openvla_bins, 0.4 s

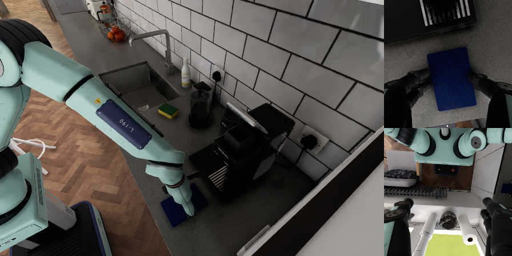R -566 156 49, -1 69 73, 83 -40 38, 152, tips 0 -92 177, 15 90 178, -15 90 178. L -24 253 661, 14 61 78, 43 67 -61, 84, tips 0 57 176, 15 -51 178, -15 -49 178. Camera 678, 1 -69 -73

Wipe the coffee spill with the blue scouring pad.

128 128 128 128 128 128 255 128 128 128 128 128 128 128 128 128 130 118 137 128 128 128 135 128 125 128 128 128 128 128 128 128
